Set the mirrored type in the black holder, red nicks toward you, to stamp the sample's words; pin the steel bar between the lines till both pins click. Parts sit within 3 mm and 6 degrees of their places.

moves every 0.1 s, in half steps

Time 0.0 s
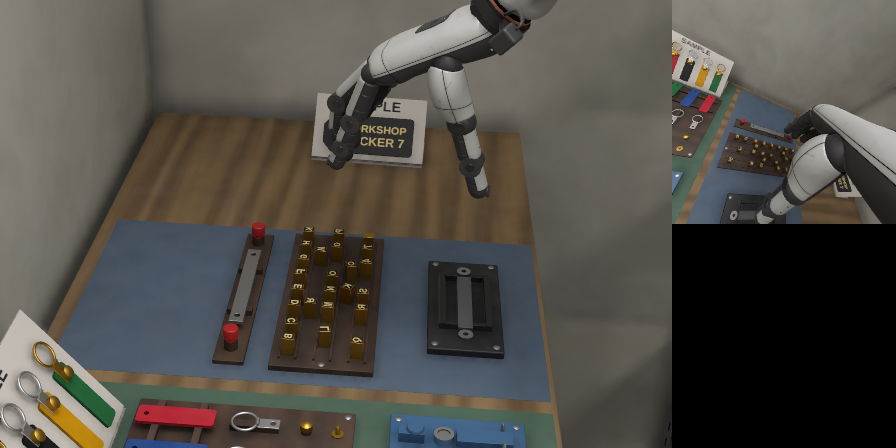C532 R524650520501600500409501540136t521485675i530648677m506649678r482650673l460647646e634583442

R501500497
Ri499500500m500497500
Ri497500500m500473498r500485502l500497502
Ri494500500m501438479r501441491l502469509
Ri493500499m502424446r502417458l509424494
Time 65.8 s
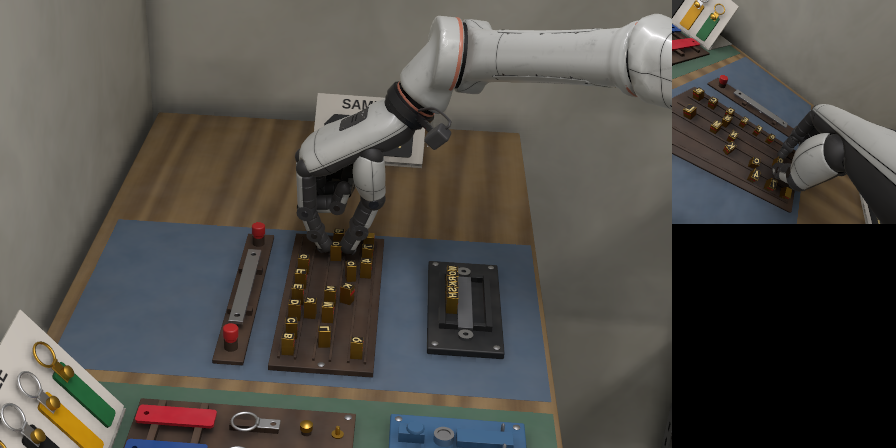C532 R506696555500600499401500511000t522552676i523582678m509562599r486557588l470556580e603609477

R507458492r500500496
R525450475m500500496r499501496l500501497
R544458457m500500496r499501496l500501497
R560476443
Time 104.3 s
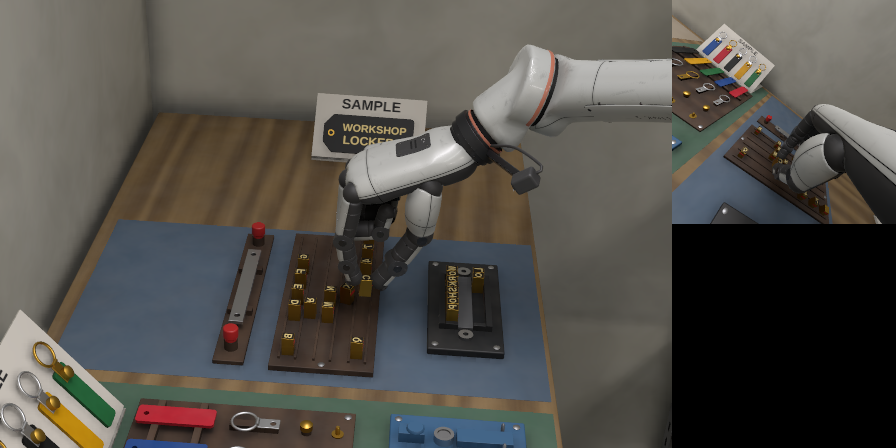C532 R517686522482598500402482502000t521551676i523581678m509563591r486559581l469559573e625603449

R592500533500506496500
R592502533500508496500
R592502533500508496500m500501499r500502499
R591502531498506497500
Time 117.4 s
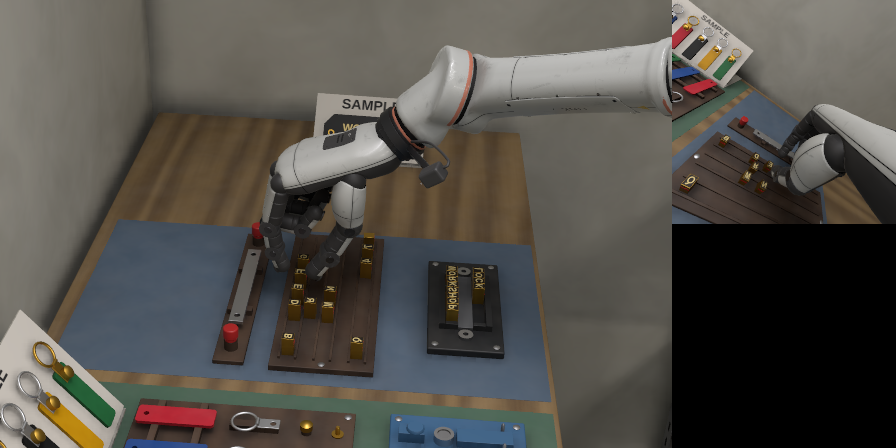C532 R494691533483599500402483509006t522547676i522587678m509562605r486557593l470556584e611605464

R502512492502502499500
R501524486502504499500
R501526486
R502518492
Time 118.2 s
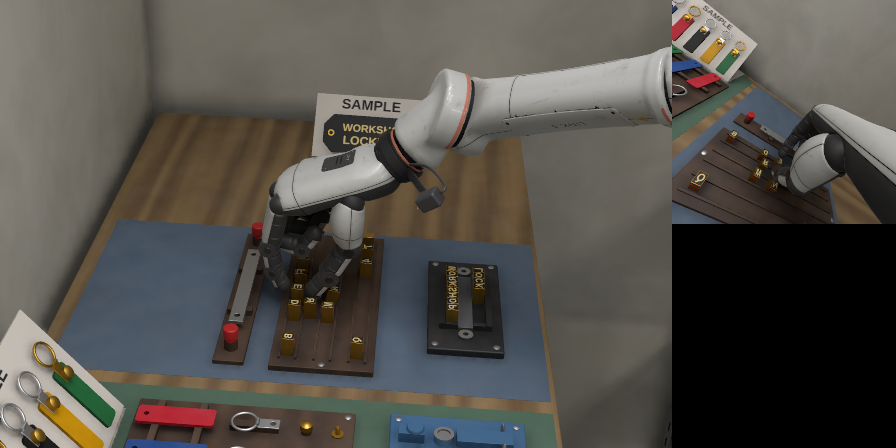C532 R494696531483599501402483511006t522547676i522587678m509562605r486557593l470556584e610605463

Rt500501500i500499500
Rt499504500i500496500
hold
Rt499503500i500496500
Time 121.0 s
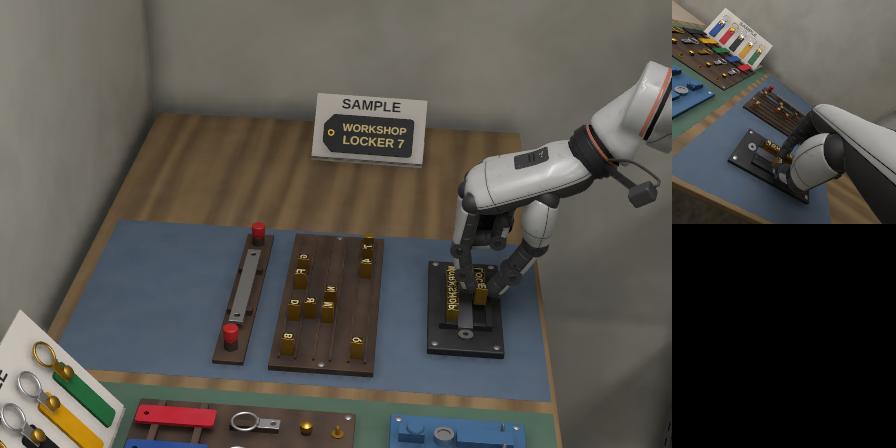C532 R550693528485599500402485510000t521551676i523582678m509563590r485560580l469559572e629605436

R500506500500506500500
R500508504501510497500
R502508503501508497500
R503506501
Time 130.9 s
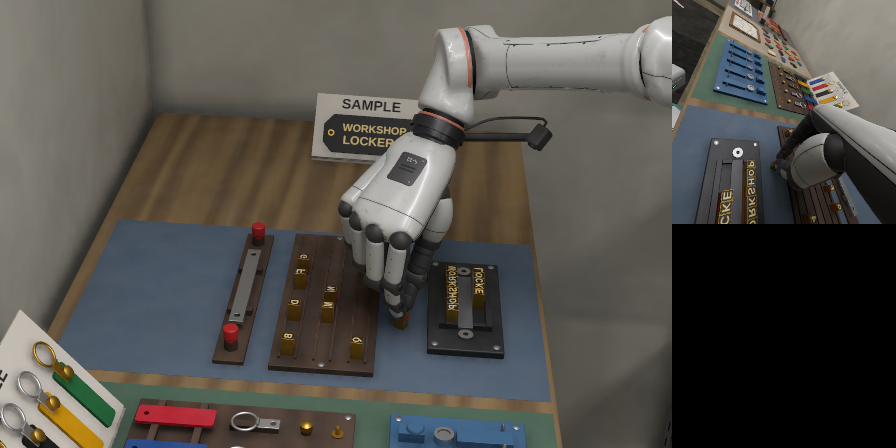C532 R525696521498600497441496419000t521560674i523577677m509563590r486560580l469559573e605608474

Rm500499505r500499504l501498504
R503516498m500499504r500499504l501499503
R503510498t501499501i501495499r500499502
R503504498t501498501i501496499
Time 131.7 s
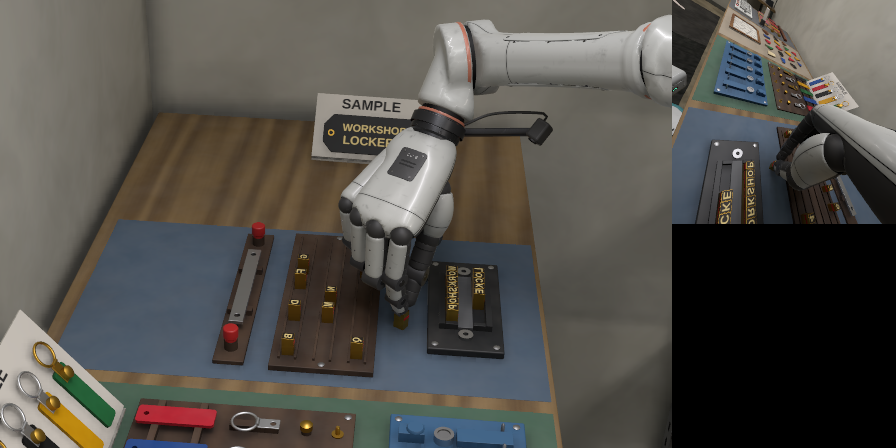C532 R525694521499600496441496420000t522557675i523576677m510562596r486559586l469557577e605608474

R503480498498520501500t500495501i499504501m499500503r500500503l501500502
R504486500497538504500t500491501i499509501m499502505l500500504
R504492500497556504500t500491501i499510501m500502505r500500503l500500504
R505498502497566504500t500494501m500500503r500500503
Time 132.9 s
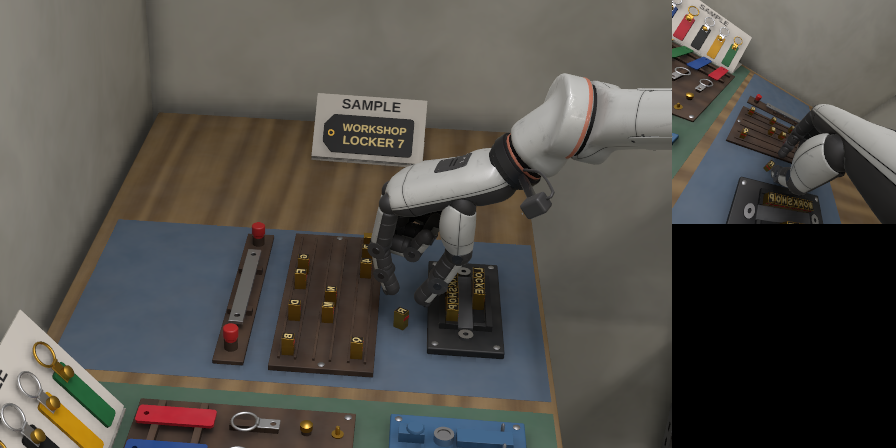C532 R527692523487599502406487531006t521546677i523586678m509562605r486557594l470555585e633605439

R501500497505538504500
R501502497504534503500
R503506496504530503500
R501504497504520503500
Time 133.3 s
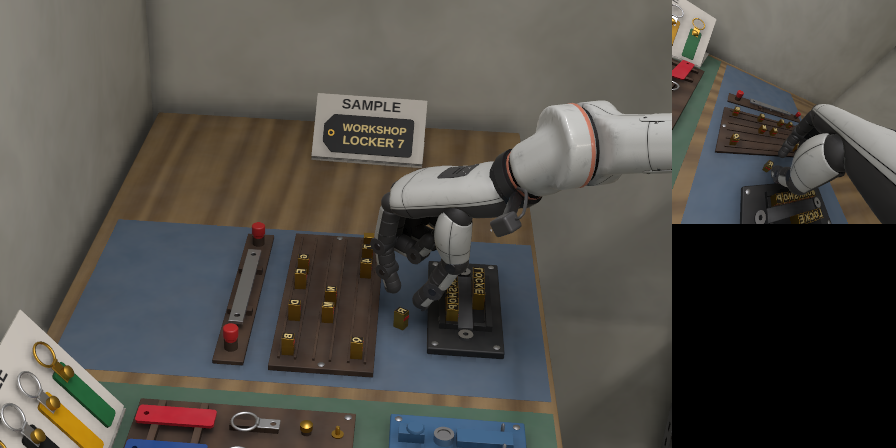C532 R527693523486599508419484556006t521546677i523586678m509562605r486557594l470555585e640606436

hold
hold
R500502496502500499500
R497512490502504499500
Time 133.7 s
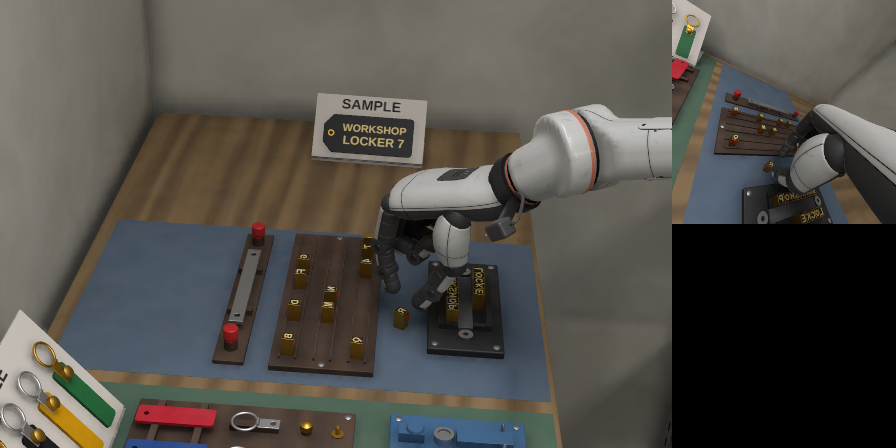C532 R527693523486599509420483557006t521546677i523586678m509562605r486557594l470555585e641607436

R495522487502506499500
R496522489
R498516492
R499512494
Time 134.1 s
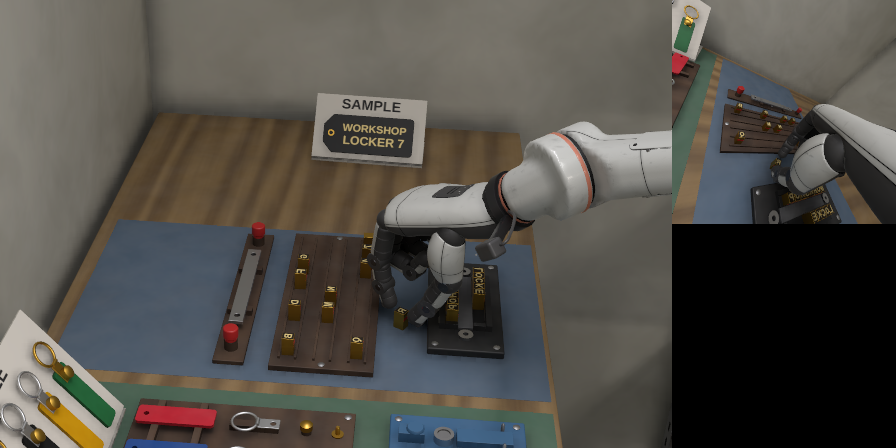C532 R526697522487599510421483559006t521546677i523586678m509562605r486557594l470555585e641606437

R500508496500500500500t500503500i500499500
Rt500505500i500497501
Rt500505500
Rt500505500i500495500
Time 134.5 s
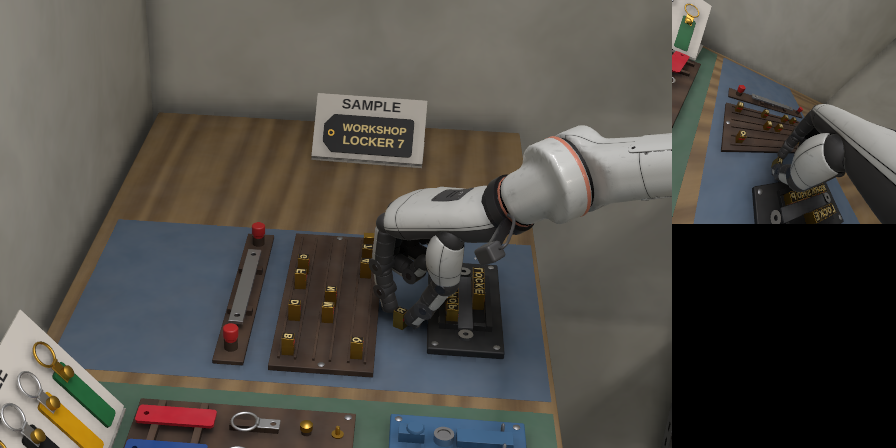C532 R526698522487599510421484559001t522550677i523584679m509562605r486557594l470555585e641606438

Rt500501500i500498500
Rt500505498i501494498m500500499r500500499l500500499
Rt501509497i502489497m500500495r500500496l500500496
Rt501513496i502487496l501500496
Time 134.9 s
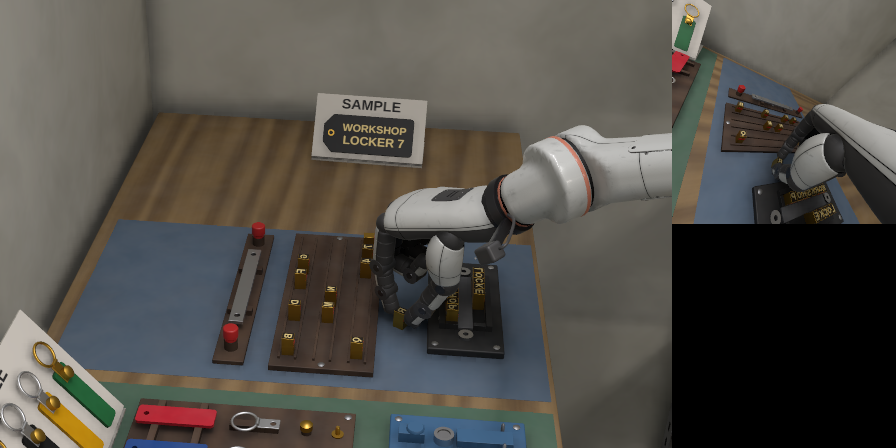C532 R526698522487599510421484559000t522551677i523582678m509562602r486557591l470555582e641606438

R501494497m500500495r500500496l501501496
R503474496t501514496i502488496m500500496r500500496l501501496
R505454497500498500500m500500496r500500496
R516454500500490500500m500500496r500501496l500501497
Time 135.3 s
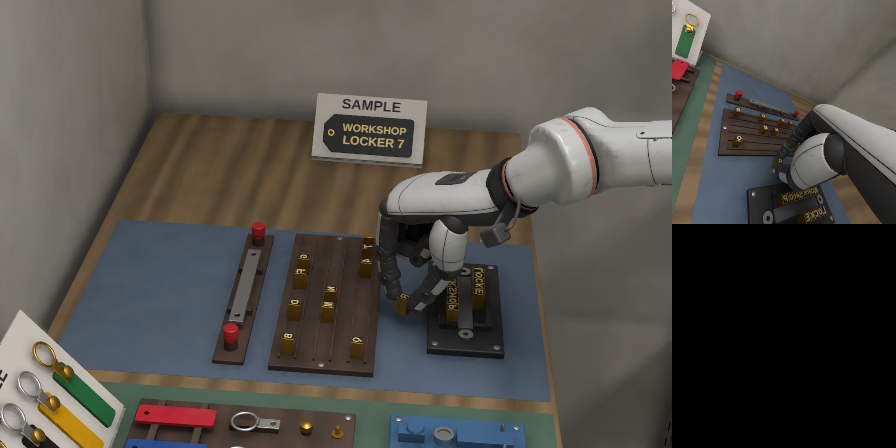C532 R527692522486599510420483558000t521551677i523581678m509562597r486557586l470556578e642607436

R527466503499482498500m500500496r500501496l500501497
R531472503499480498500m500500496r499501496l500501497
R534478504500478500500m500500496r499501496l500501497
R540490505500474500500m500500496
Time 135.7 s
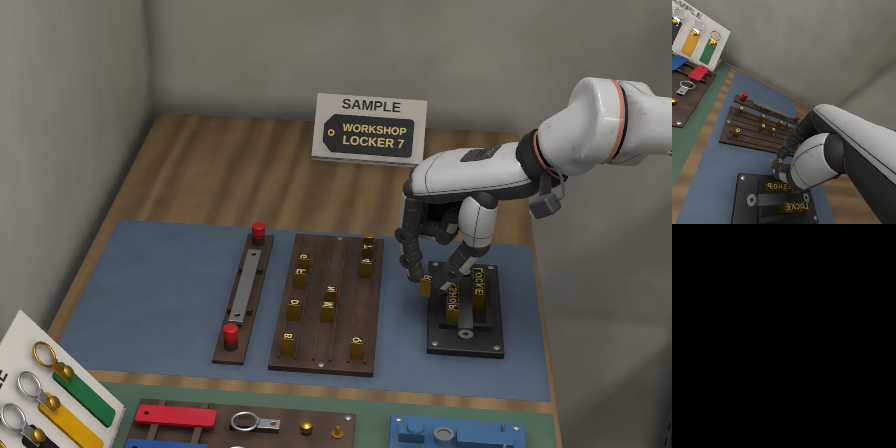C532 R534686523485599507412484544000t521551677i523581678m509563592r486558581l469558574e642608431

R537498504499476498500m500501497r500502498l500501498
R522500502497486499500
hold
Rt502513496m500501499r499502499
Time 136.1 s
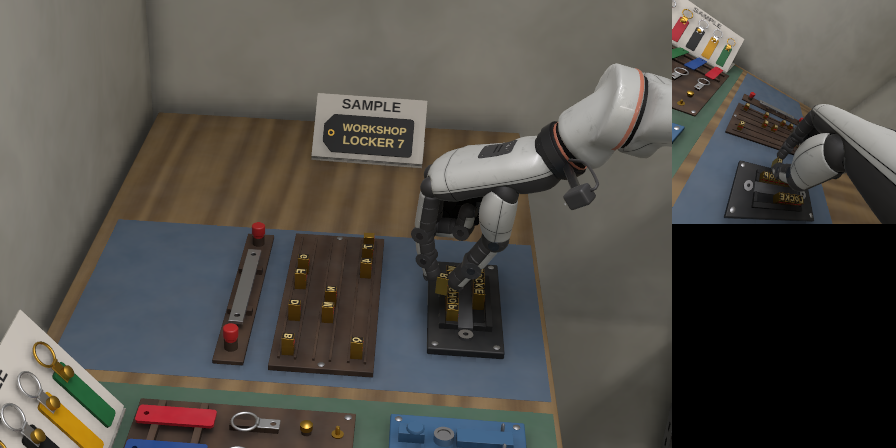C532 R538686523485599505408484536000t521551677i523581678m509564590r486560580l469559572e639608429

hold
hold
B497499500
B487497500
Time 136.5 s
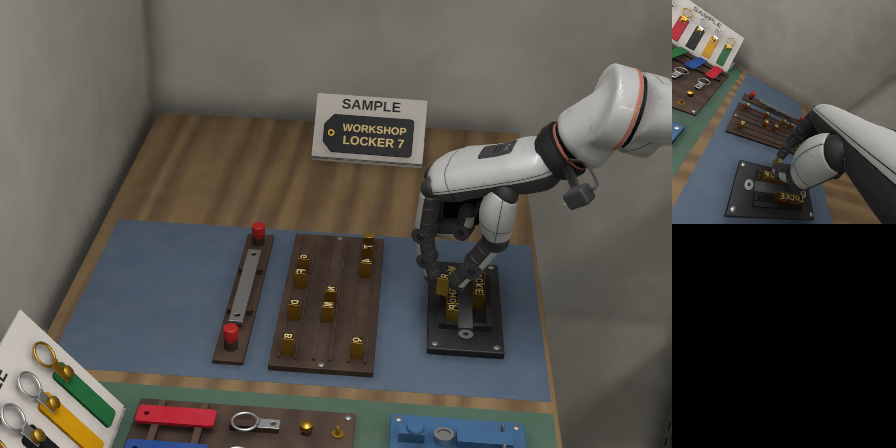C532 R538686523485599504408485536000t522551677i523581678m509564589r485561579l469559572e639608429

B475494500
B471492500
B479494500
hold
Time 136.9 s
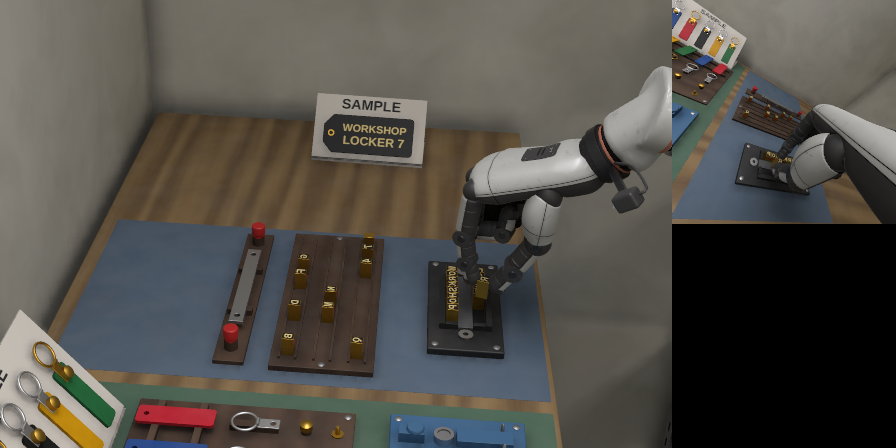C532 R549686521485599505408484536000t522551677i523581678m509564589r485561579l469559572e650608427

hold
hold
hold
hold
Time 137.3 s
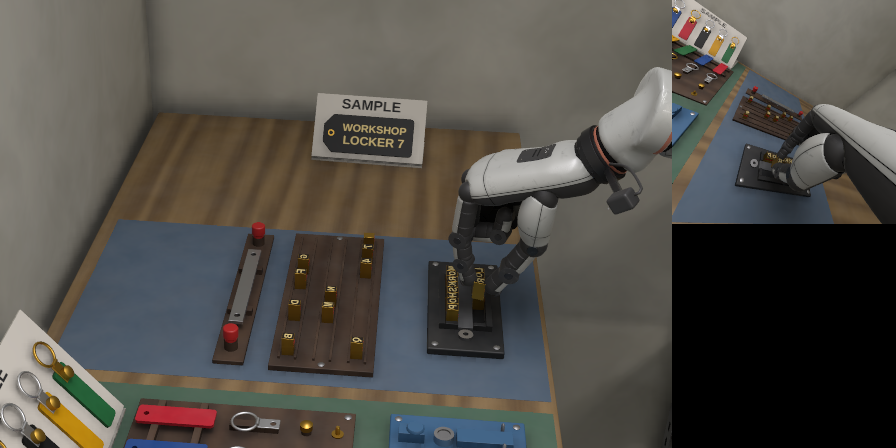C532 R548686521485599504408484536000t522551677i523581678m509564589r485561579l469559572e650608427

hold
hold
R502500503500486500500
R504502511500474500500
R504510516500466500500
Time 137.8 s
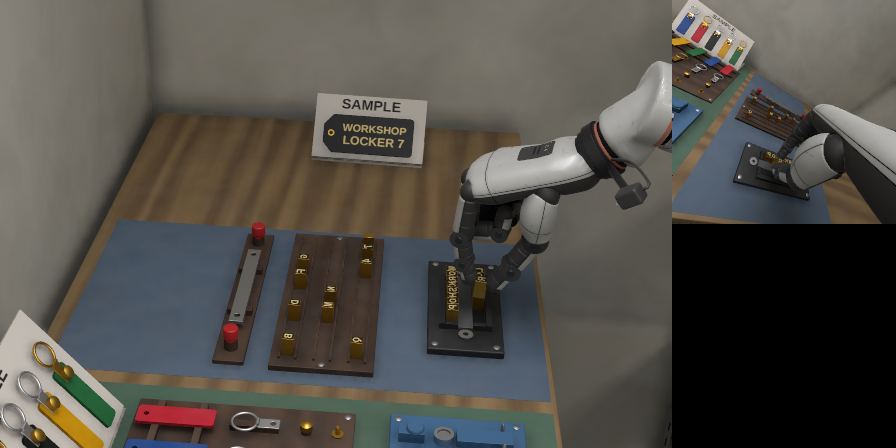C532 R549686522485599504406484529000t522551677i523581678m509564589r485561579l469559572e646606430

R504520516500464500500
R503528510499478498500
R501530502
R501520497
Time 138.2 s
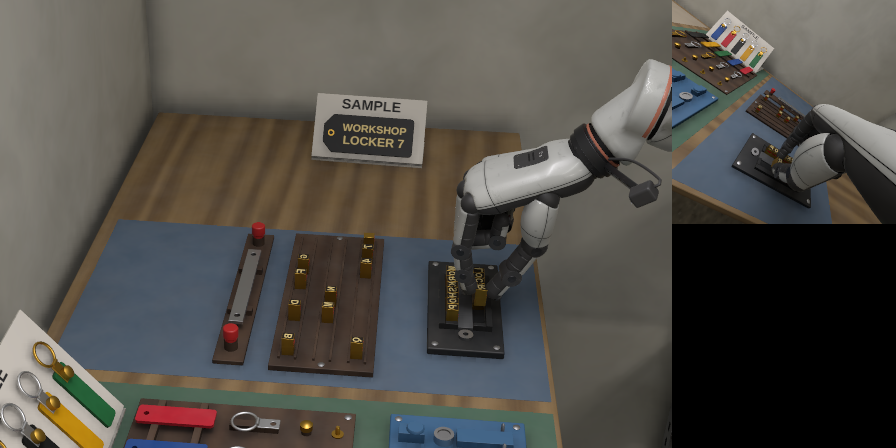C532 R549692525485599500402485510000t522551677i523581678m509564589r485561579l469559572e640604438

hold
hold
hold
hold
R501504502498502501500
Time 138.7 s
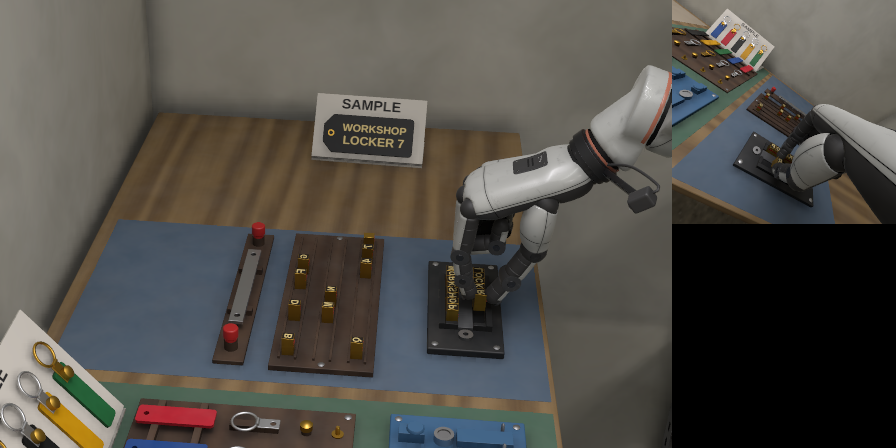C532 R549693525485599500402485511000t522551677i523581678m509564589r485561579l469559572e640604438

R502510503498504501500
R502510503
R503504501
R503504501
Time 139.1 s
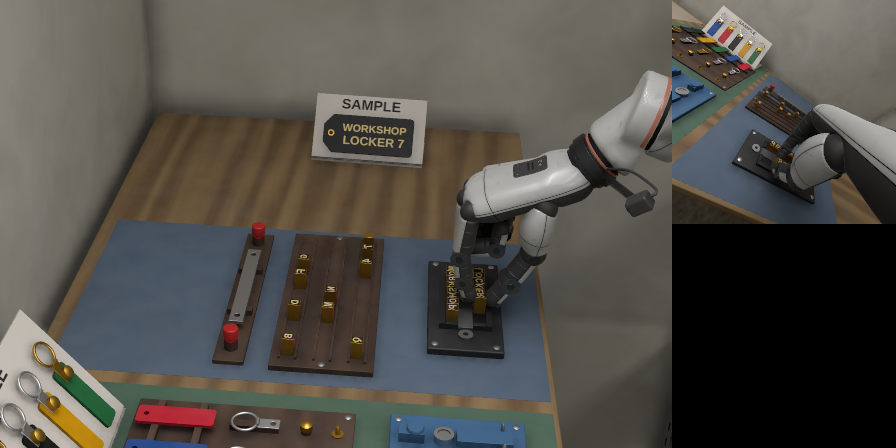C532 R549695526485599500402485512000t522551677i523581678m509564589r485561579l469559572e639604439

R502508499
R500506500
R500502500
R500502500
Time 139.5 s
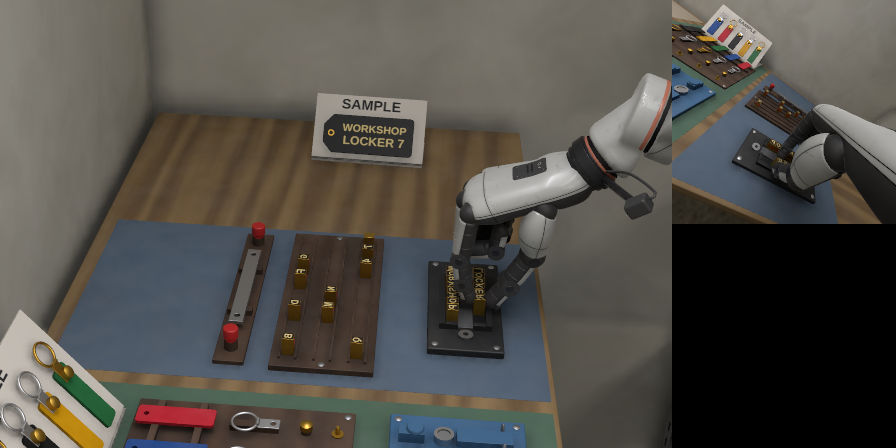C532 R549696527485599500402485512000t522551677i523581678m509564589r485561579l469559572e639604440

hold
hold
Rt501507498i500494498
Rt499500500i500500501
Rt500499500i500501500
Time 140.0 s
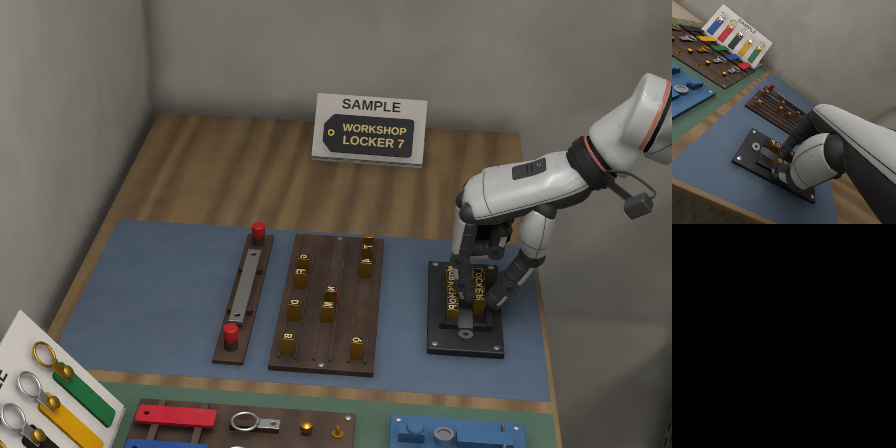C532 R549696527485599500402485512001t522551677i523582678m509564589r485561579l469559572e639604440

Rt500498500i500501500
Rt500498500i500502499
Rt500497500i500503500
Rt500496500i500504500
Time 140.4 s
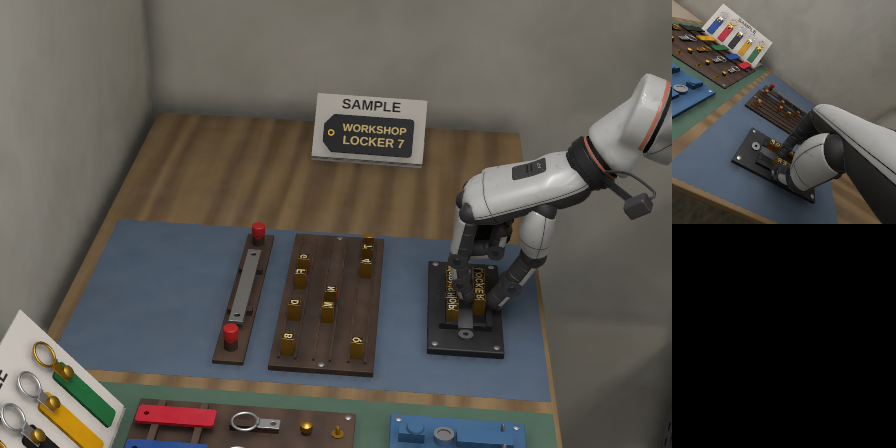C532 R549696527485599500402485512004t522549677i523583678m509564589r485561579l469559572e639604440

Ri499505500
hold
Rt500501500i499505500
R499486498t500501500i499505501r501500500l499500500
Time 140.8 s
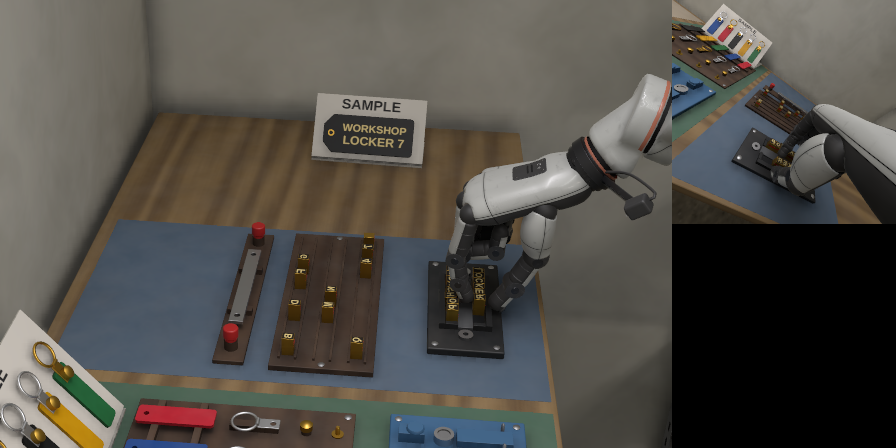C532 R549696527485599500402485512008t522545677i523585677m509564589r485561579l469559572e639604440

R500460500i499505501
R484450516i499505502
R461462545501500502500i500500501m500500503r500499502l501500502
R442480567i500497500m500498507r499499505l501500504
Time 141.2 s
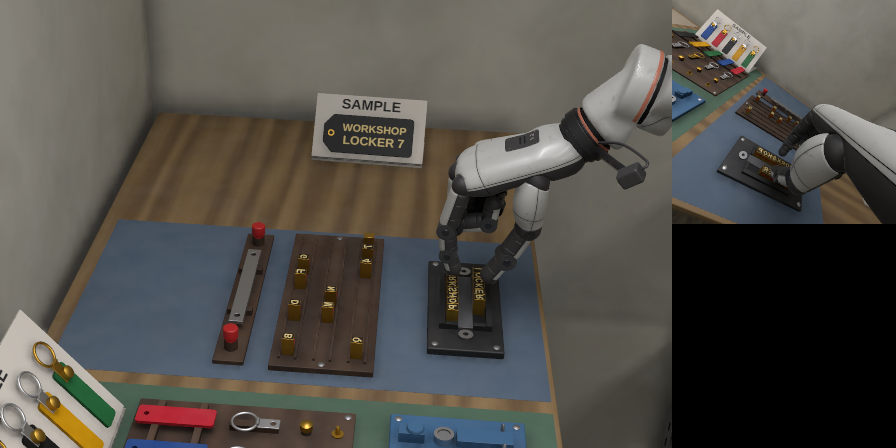C532 R545688532484599500402484512010t522546677i522590679m509564589r486561580l468559573e637603444

R433492577501498502500t499500500m500498511r499498505l501498505
R431498578m500499505r500497509l502497508
R430500576502500503500m500500503r500498507
R433500577503500505500m500500503r500499507l500501504
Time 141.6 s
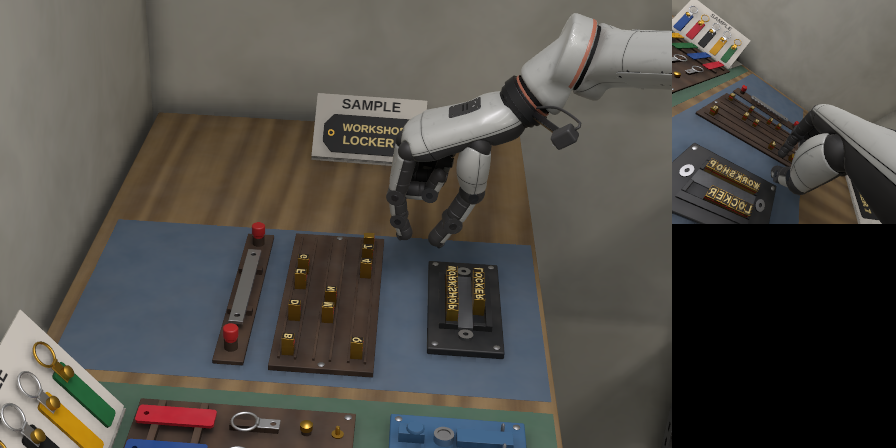C532 R530687549485599499402485511007t521546677i523587679m509562598r486557590l470556581e626605464

R435500576r500500503l500500503
R444508564505500504500m499500503r500500503
R462520542m499500503
R479520523m500500503
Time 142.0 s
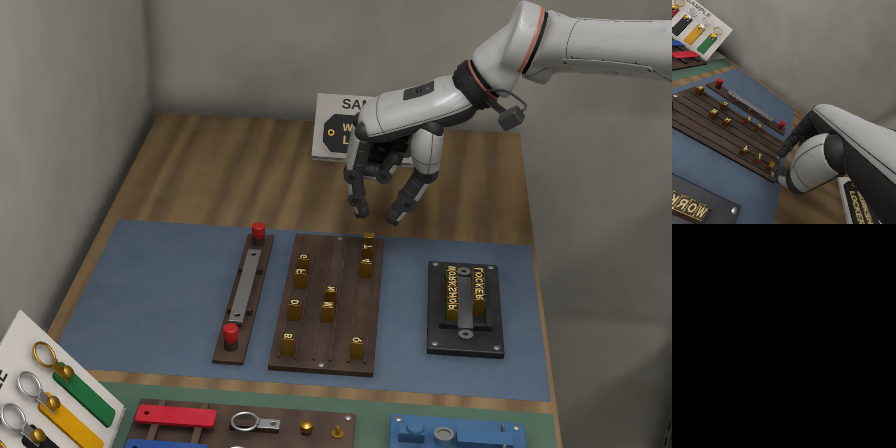C532 R518689564484599500402484510007t521546677i523587679m509562602r486557594l469556584e616610478

R493510508502500503500m500500503
hold
hold
R501500497
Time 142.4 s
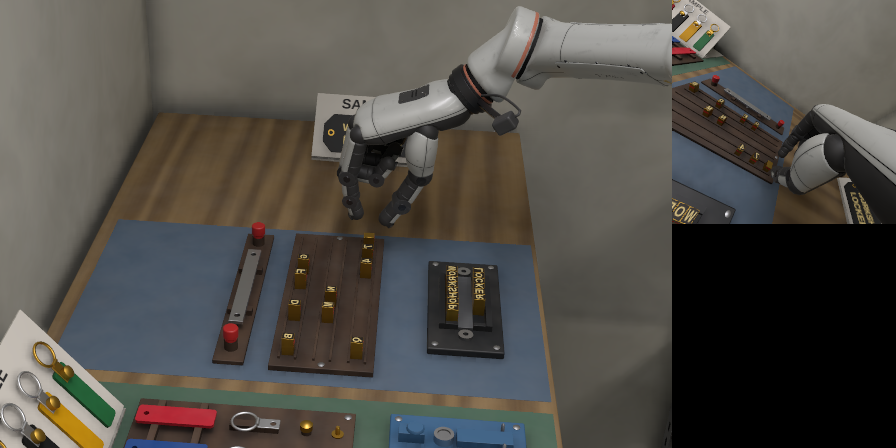C532 R517690565482598500402482510007t521546677i523587679m509562605r486557594l469556584e616610480

R499508494
R499520487
R500526484
R500522488503500501500
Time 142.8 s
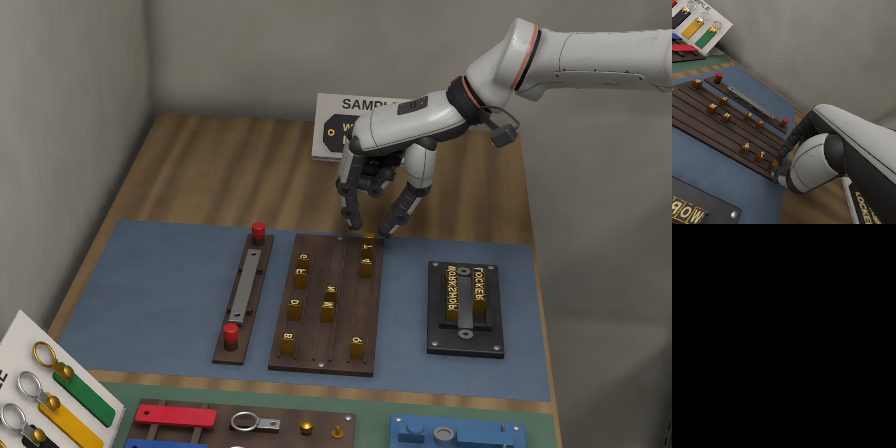C532 R517693563482598500402482510007t521546677i523587679m509562605r486557594l469556584e615610479

R501514493
R502508495
R503504496
hold
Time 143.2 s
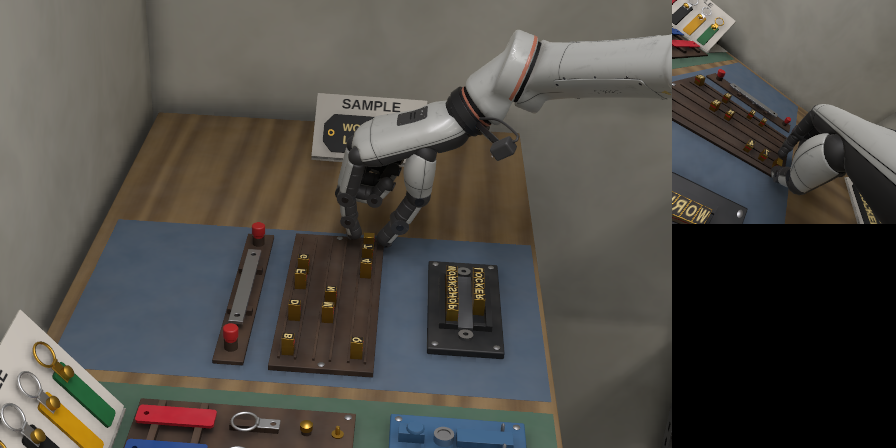C532 R517697562482598501402482510007t521546677i523587679m509562605r486557594l469556584e616610479

hold
Rt500503500i500496500
Rt500506500i500493500
hold
Rt500505500i501493500
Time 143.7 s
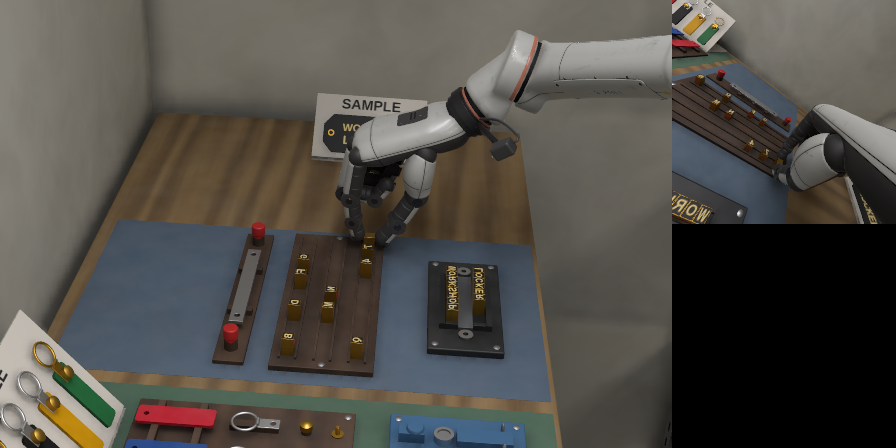C532 R517697563482598501402482510001t521550677i522582679m509562605r486557594l469556584e616610479

Rt500504499i501494498r500500499l501500500
Rt501508497i502490496m500500497r500500497l501500498
Rt501513495i502486494m500500495r500500496l501501496
Rt501514495r500500496
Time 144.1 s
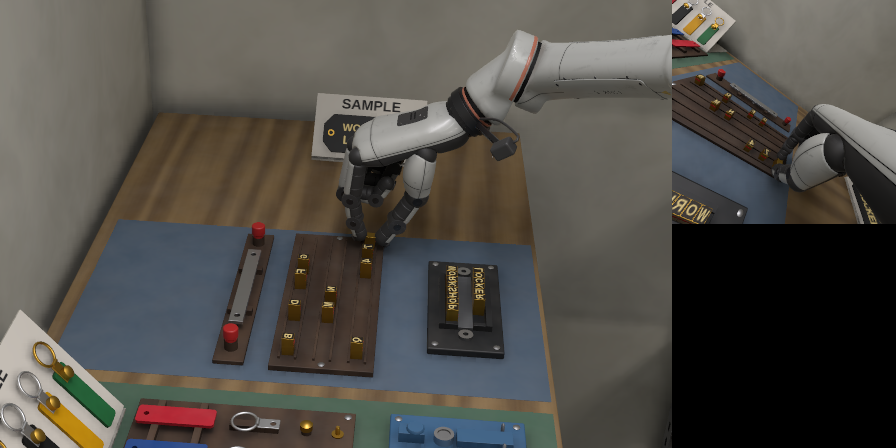C532 R517697563482598501402482510000t521550677i523580678m509562603r486557592l470556583e616610479

R501496497i502488496m500500495r500500496l501501496
R501476497t501513496m500500496r500500496l501501497
R507454492m500500496r500501496l501501497
R523450468m500500496r500501496l500501497
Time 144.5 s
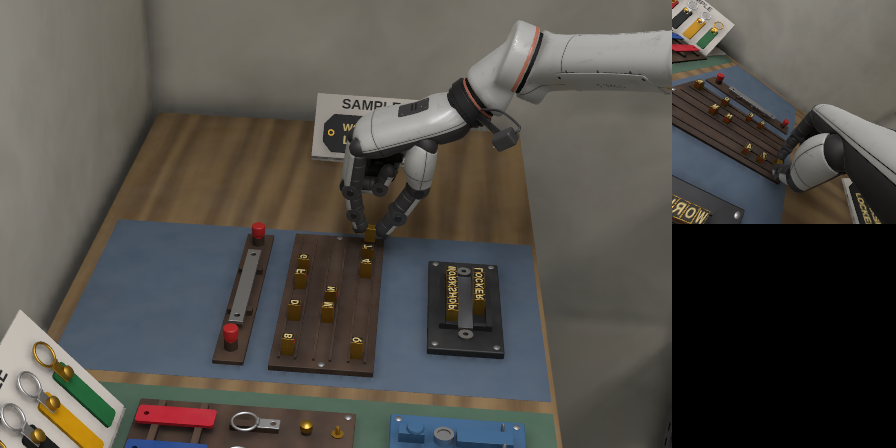C532 R517693562482598501402482510000t521550676i523580678m509562598r486557587l470557578e617609477

R544462443499500498500
R555478427t502513496m500500496r499501496l500501497
R561494422m500500496r499501496l500501497
R564500418
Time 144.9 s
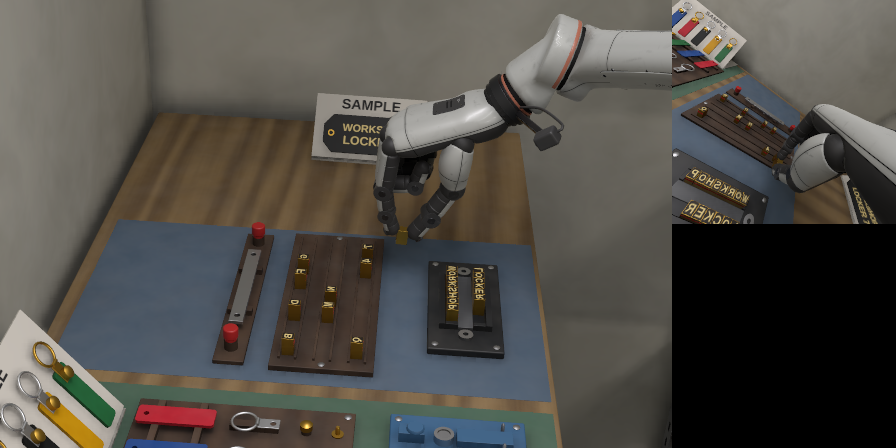C532 R528687548482598502402482510000t521550676i523580678m509563592r486559582l469559574e626604462

R563500416498500497500m500501497r500502498
R561502417
R564502418
R561508424498498497500
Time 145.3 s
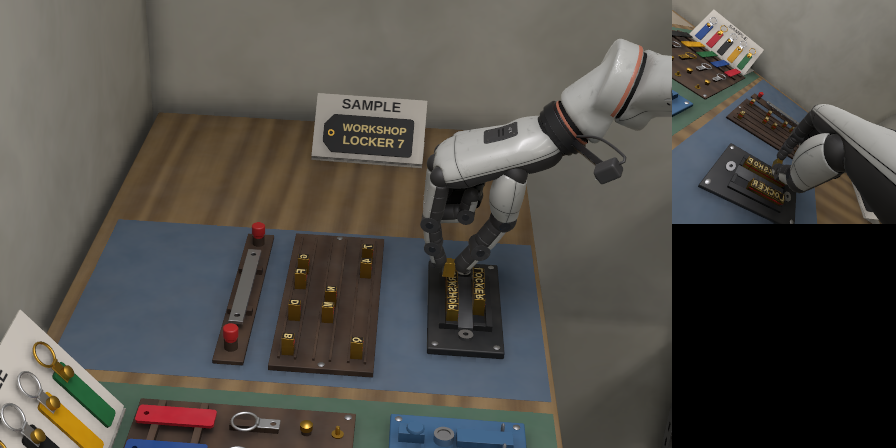C532 R540687532482598502402482511001t522550676i523580678m509564590r486560580l469559573e638604443

R552516434
R531530462
R514536488
R503526501
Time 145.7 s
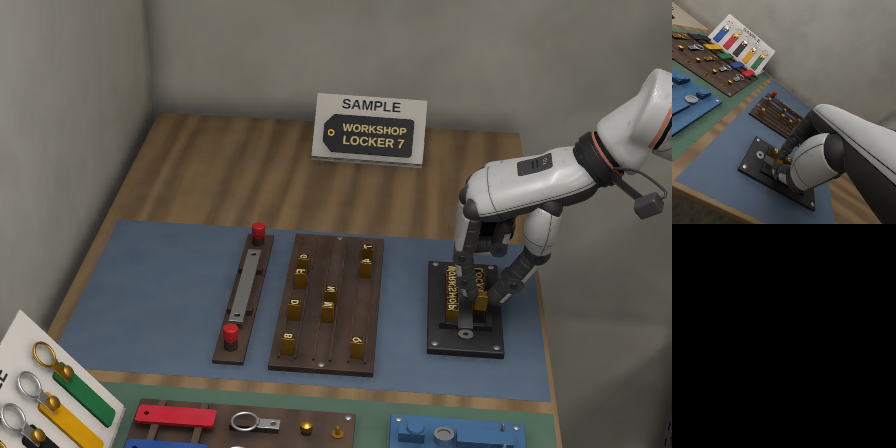C532 R549691522483599502402483510001t522550676i523580678m509564590r486560580l469559573e642605435

hold
hold
R501498497499500498500
hold
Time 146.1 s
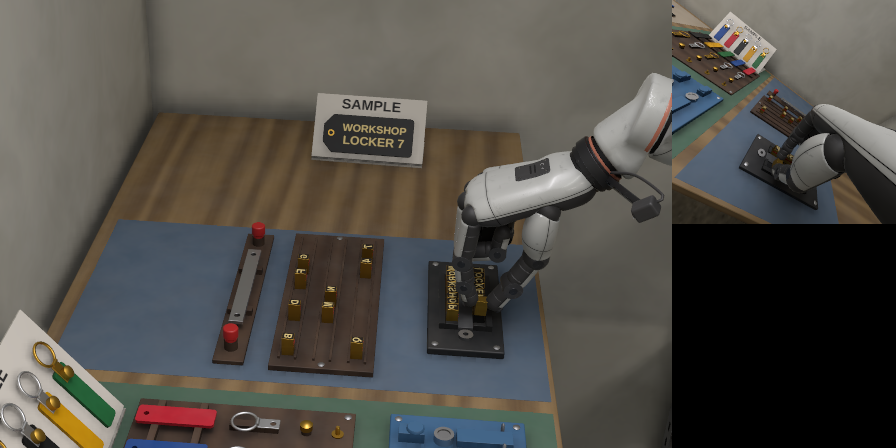C532 R549693522484599500402484510001t522550676i523580678m509564590r486560580l469559573e641605436

R501500497
hold
hold
R502504499501504502500
R500510500501506502500
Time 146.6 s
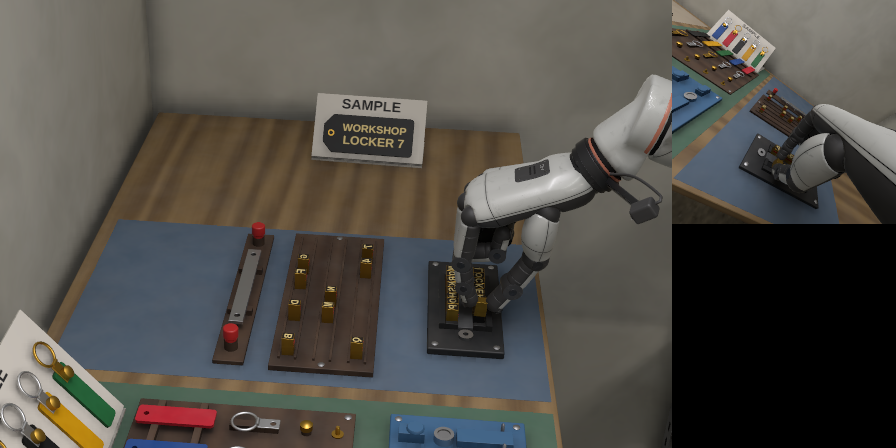C532 R549694522484599501402484512001t522550676i523580678m509564590r486560580l469559573e642605436

R500508500500504500500
R503506501
R504506500
R502510499
